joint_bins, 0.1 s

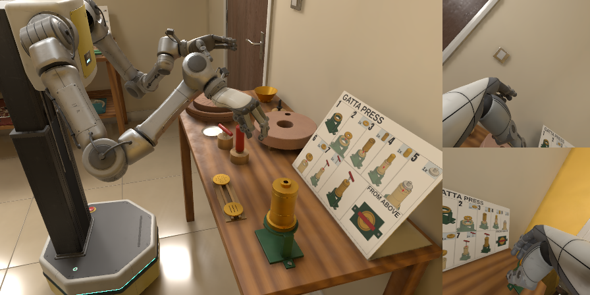R joints 20 43 -11 117 -3 -97 73, 629 -480 221, 35 -15 -92, 55 -76 34, 31, tips 15 27 134, 26 74 135, 7 75 135, -11 43 71. L joints 23 13 -41 123 -29 -52 117, 608 -22 329, 56 -82 -14, -82 -51 -28, 104, tips 9 10 133, 25 -112 135, 6 -113 135, -11 -113 131. Torso joints 763. Base. Camera 420 -1225 646, 13 84 -52, 99 -15 0

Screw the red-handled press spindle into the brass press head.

125 129 122 134 128 134 126 78 128 128 128 128 128 128 128 128 128 128 128 128 128 128 128 128 128 129 128 255 128 128 128 128 128 128 128 128 128 128 128 128 129 128 128 128
